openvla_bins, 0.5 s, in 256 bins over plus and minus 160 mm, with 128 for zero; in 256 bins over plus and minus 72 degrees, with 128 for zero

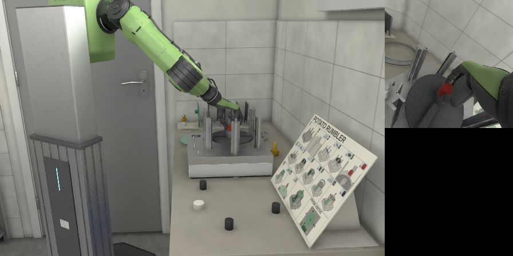R 161 -12 1469, 15 92 37, 95 -23 19, 27, tips 18 27 124, 24 70 126, 2 67 125, -10 43 55. Base. Camera 1360, -2 -95 -30

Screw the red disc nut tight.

128 128 128 128 158 143 32 127 128 128 128 128 128 128 128 128 128 128 128 128 128 128
